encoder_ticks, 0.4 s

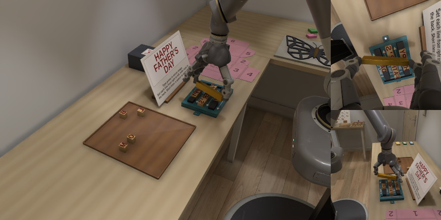R joints -22 29 -57 123 26 57 -48, 457 -173 99, 3 9 -100, 87 -48 -1, 126, tips 0 -78 176, 30 99 175, 0 71 178, -30 99 175. Torso joints 694. Camera 294 713 697, 28 -73 -63, -93 -36 0
1799,2383,1398,3448,2339,2702,1502,126,0,-78,176,30,99,175,0,71,178,-30,99,175,694

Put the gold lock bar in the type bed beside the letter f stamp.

2036,2452,1499,3324,2303,2767,1217,111,0,-70,178,30,99,175,0,58,179,-30,99,175,694
